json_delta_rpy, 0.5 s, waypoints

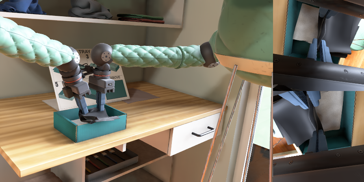R 665 -14 883, 0 0 -100, 99 -12 0, 3. L 675 62 886, -5 -34 -94, -99 12 0, 9. Base. Camera -83 670 1221, 62 -74 -25, -75 -65 7

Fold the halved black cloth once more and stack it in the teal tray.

{"right": {"position": {"x": 22.6, "y": -3.4, "z": -18.2}, "rotation": {"roll": -0.1, "pitch": -0.1, "yaw": 0.0}, "grip": 0.01}, "left": {"position": {"x": 23.0, "y": -3.0, "z": -18.2}, "rotation": {"roll": 0.1, "pitch": -0.1, "yaw": 0.0}, "grip": 0.05}}
